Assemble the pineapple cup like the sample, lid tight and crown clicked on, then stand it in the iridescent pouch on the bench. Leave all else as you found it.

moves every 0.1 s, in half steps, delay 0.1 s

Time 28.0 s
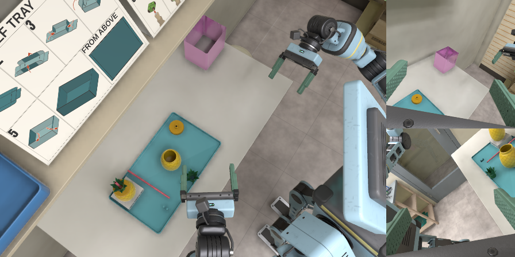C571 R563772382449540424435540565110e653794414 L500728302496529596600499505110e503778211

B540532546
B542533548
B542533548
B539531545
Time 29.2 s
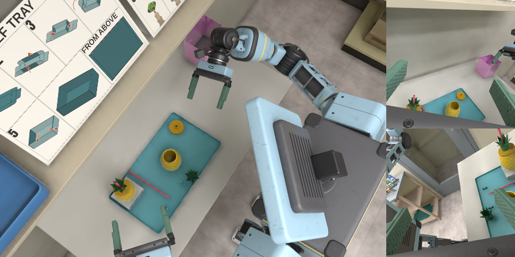C571 R503772367469540414422541547110e583794420 L461728275473529592596499528110e487778187

hold
hold
hold
R488538505514496498493 L502540517500506500493
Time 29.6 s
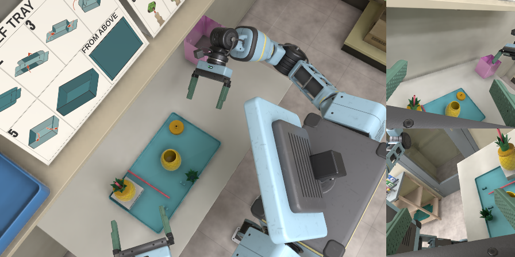C571 R503773367469541414421540547110e583794420 L461729275473529592596499528110e487778187

R475578511529492497500 L503580534500510500500
R469592513532490494493 L500596543502512499493
R472586513534490494493 L503590540503512500493
R475588514534492494493 L507590539501512502500
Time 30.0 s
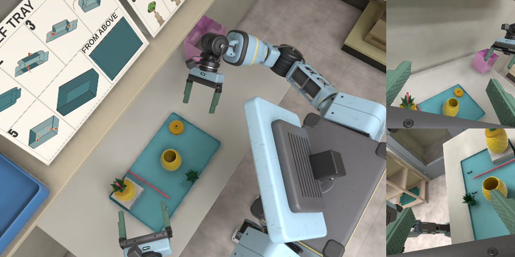C571 R497793370478563425419531550093e578793418 L462750284482528594598498519096e486798195

R475588514533492495493 L507590539500512500500
R473586515533490495493 L504592539500514500500
R472586516534490494493 L503592540500514500500
R472588516534492494493 L503592540500512500500
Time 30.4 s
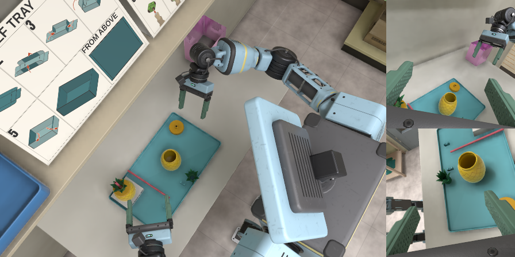C571 R491813373486580442416522550079e572792414 L463770293491527596600499509096e493815202

R472586516533492495493 L504590539500512500500
R472584516534490497493 L507592539500512500500
R472584516534490497500 L504592539500512500500e539552527
R472584516533492495500 L504590539501512502500
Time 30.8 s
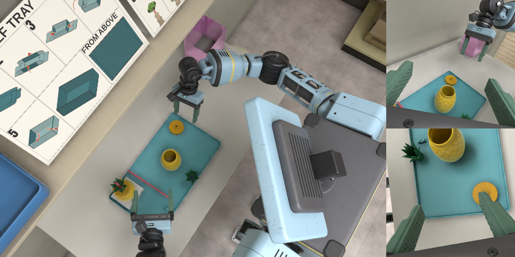C571 R486830376492592461413513548072e565792409 L464788300499527596600499501096e501827207

R473584518533492495500 L504590539503512500500
R473582518533492495500 L504590539502512499500
R472584516534492494500 L504592539500512500500
R472582516534490494500 L503592537500512500500
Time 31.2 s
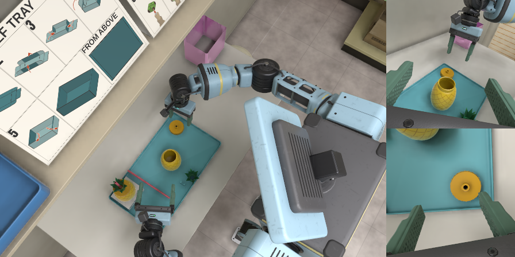C571 R480849380498599485411505545072e557793400 L465808309508526596600499492096e509835212

R473574515531490497500 L503584534500512500500
R484546509520494499500 L503552521
R495514504
L503500500
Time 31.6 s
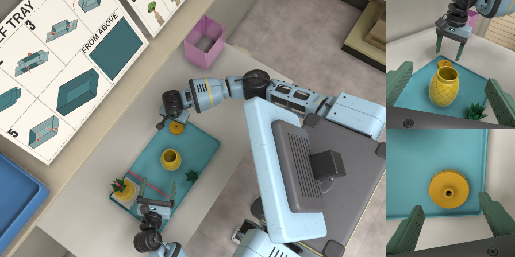C571 R476859382500600500409500540072e552794393 L465820314513525596599499486096e511838216

hold
R500506497 L500506503e504506507
R499536493 L500538516500506500500e510512521
R498564489 L503574531502510499500
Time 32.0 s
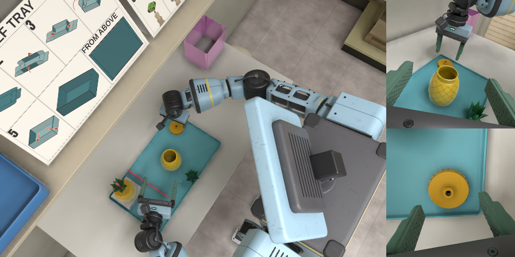C571 R476865381500600500409500541072e552796392 L466826316516525595599499483096e512839218

R498560491 L504590539503512500500
R499536496500500500493 L504592539501512502500
R500516500 L503590537500512500500
R500506500500500500493 L504584536500512500500
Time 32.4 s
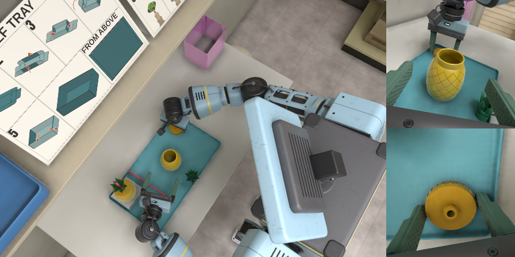C571 R476872380500600500409500541064e551799387 L467846325525524594597499474096e514842226

L503552521
R500502500500500500493 L501518507
hold
hold
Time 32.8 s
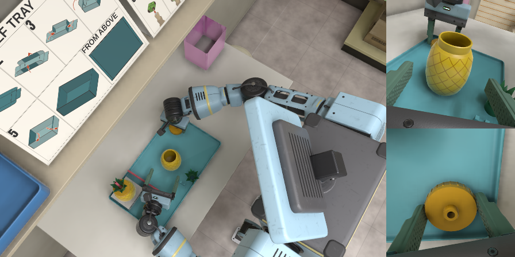C571 R476872380500600500409500541064e551799387 L467851327527524593596500473096e513843229

hold
hold
R500460484500486500500 L509518532e505508527
R497422466500472500500 L518536564e507512552
R493410448500468500500 L521538574e507510557
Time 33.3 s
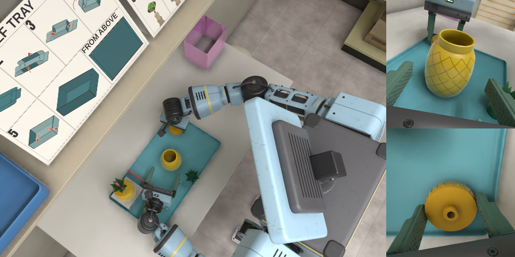C571 R475863377500600500405500531064e551796390 L469855334527524593596500472096e514844234

R494420434500470500500 L518536567
R493426427500470500500 L513526549500500500500
R492426426499468498500 L507512533500500500493
R492426426499468498500 L504504517
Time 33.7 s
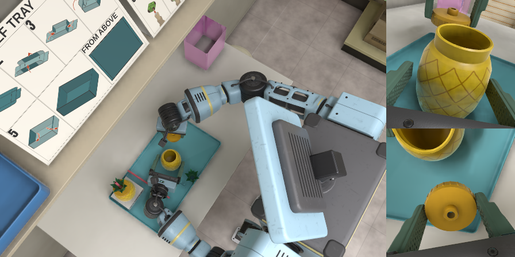C571 R474846361500600500400500507064e547789387 L472860345527524593596500472093e515845243

R492430433500464500500 L502500506500500500493
R495458460500438500500 L500500500500500500493
R498488486500410500500 L500500500500500500493
R500500500500396500500 L500502500500500500493
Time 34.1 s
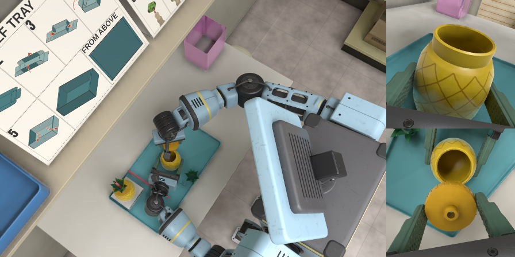C571 R473836352500600500408500461064e543783384 L472860346527524593596500472081e515845244

R500500503500402500500
R500500500502440499500
R500500500 L500500500500500500493
R500500500500496500500 L500500500500500500504
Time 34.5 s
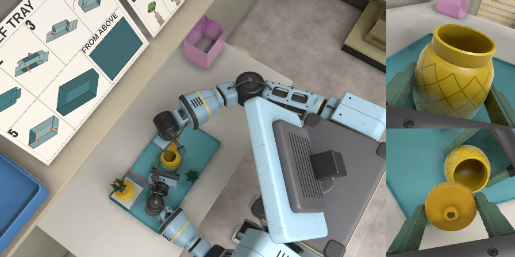C571 R473836352500600500436500423064e543781384 L472860346527524593596500472081e515845244

hold
hold
hold
R496512483494500500500
R494524466489500499500
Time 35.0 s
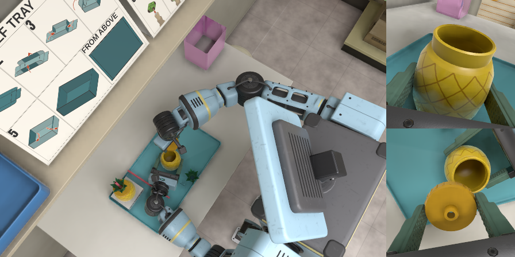C571 R472837351500600498437499423064e543782383 L472860346527524593596500472081e515845243

R493530458487500500500
R493528464489500502500
R495522475491500502500
R498514489
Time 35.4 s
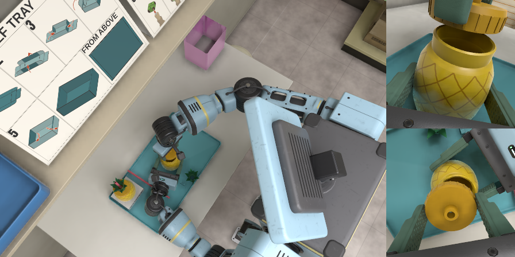C571 R471843343500599490437492423064e542786379 L472860346527524593596500472081e515845243

R499508493
R499504490502500499500
R500508494513500500500
R500512500521500500500
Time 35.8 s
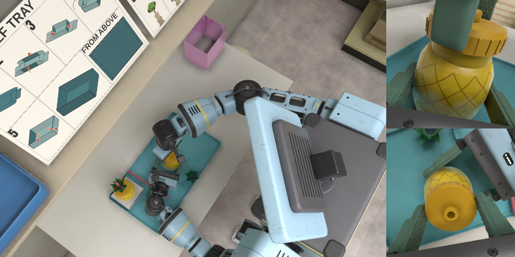C571 R471845342500600491436493423064e541786377 L472860346527524593596500472081e515845243

R500508500514500501500
hold
hold
R498506501500544500500e502514496
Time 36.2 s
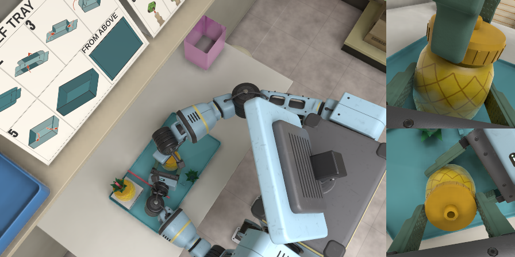C571 R471845342500600499437499423064e541786376 L472860346527524593596500472081e515845243

R500506503500590500500
R500506503500604500500
R500506503500604500500
R500506503500604500500
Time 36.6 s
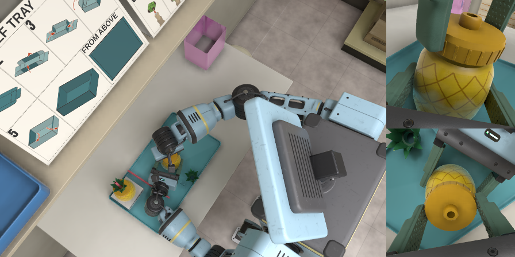C571 R471845342500600500401500484064e541788375 L472860346527524593596500472081e515845243

R500506503500606500500
R500506503500606500500 L500500500
R500506503500606500500
R500506503500606500500e505518496
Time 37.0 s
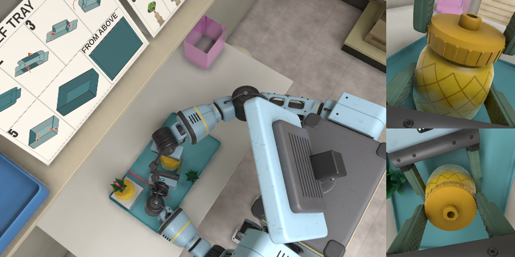C571 R471846342500600500414500550064e541789374 L472860346527524593596500472081e515845243

R501506502498606501500
R501506502498606501500
R501506502498606501500
R501506502499606498500
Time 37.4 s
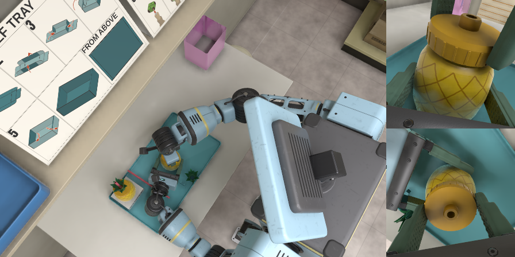C571 R471846342500600500476500597064e542793373 L472860346527524593596500472081e515845243

R501506502499604498500
R501506502498604501500
R501506502498604501500e506522492
R500506500498606501500
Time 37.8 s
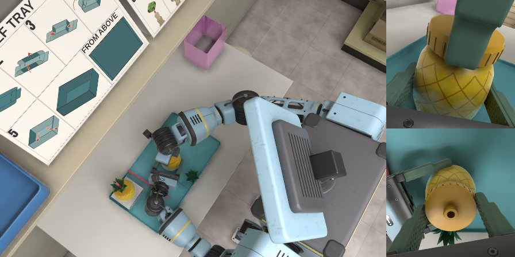C571 R471846342500600500552500586064e542795371 L472860346527524593596500472081e515845243

R500506500498606501500
R500506500498606501500
R500506500498606501500
R499506498497604503500
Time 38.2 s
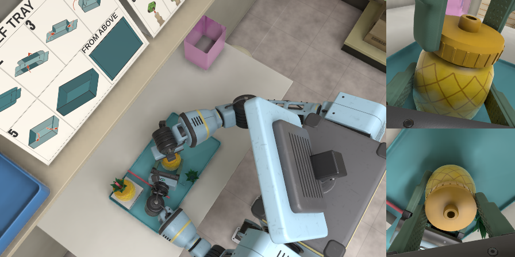C571 R471846342501600501597499522064e543798369 L472860346527524593596500472081e515845243

R499506498497604503500
R499506498498606501500
R499506498500600503500e507524486
R497506500500562503500
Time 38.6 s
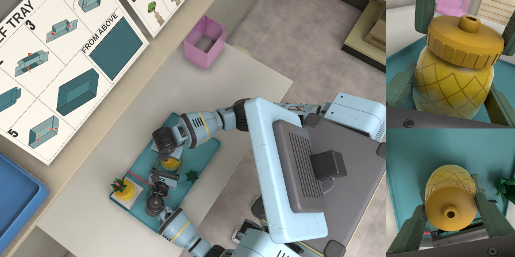C571 R471846342501600500585499447064e543801367 L472860346527524593596500472081e515845243

hold
R498506501500504503500
hold
hold
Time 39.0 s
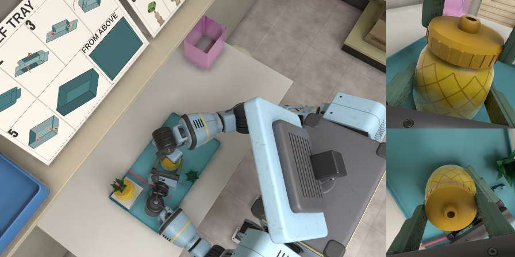C571 R471846342501600500574499433064e543802366 L472860346527524593596500472081e515845243

R497506500500500503511
hold
hold
hold
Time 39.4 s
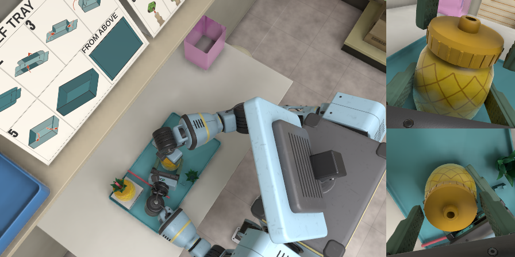C571 R471847342500600500574500433075e543802366 L472860346527524593596500472081e515845243

R500500500500494500500
R500500500500458500500e497484515
R500500500500418500500
R501500502500402500500
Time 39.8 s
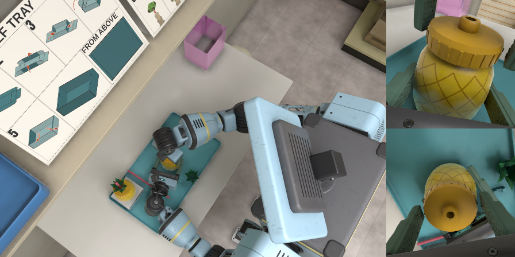C571 R471847342500600500591500460075e543800369 L472860346527524593596500472081e515845243

R500500500500400500500
R500500500500400500500
R500500500501400502500
R500500500501400502500
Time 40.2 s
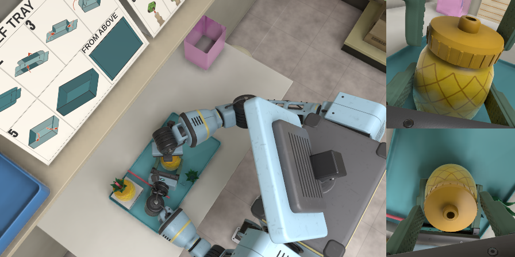C571 R471847342500600500597500525075e543797371 L472860346527524593596500472081e515845243

R500500500502400499500
R500500500502400499500
R502500499500398500500
R500500500500400500500
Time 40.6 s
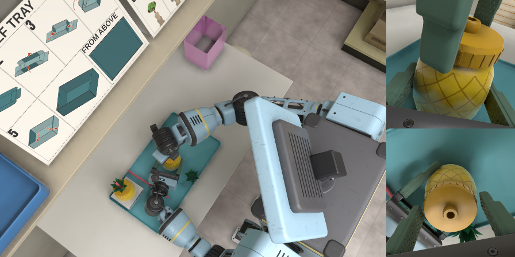C571 R471847342500600500552500586075e542793373 L472860346527524593596500472081e515845243

R500500500500400500500
R500500500500400500500
R500500500500398500500
R500500500500398500500
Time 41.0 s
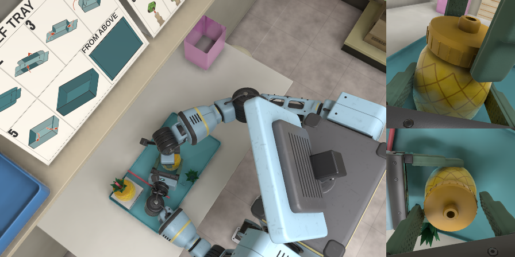C571 R471847342500600500468500595075e541791374 L472860346527524593596500472081e515845243

R500500500500400500500e498496501
R500500500500400500500
R500502500502398499500
R498500501500398500500
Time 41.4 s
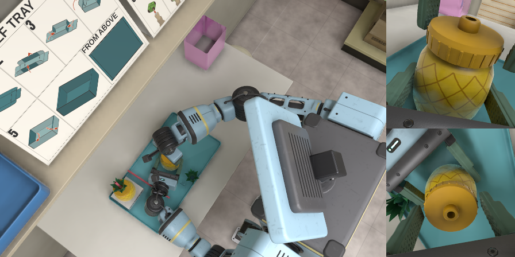C571 R471847342500600500411500545075e541789374 L472860346527524593596500472081e515845243

R500500500500400500500
R501500502500400500500
R502500499500398500500
R500500500500400500500
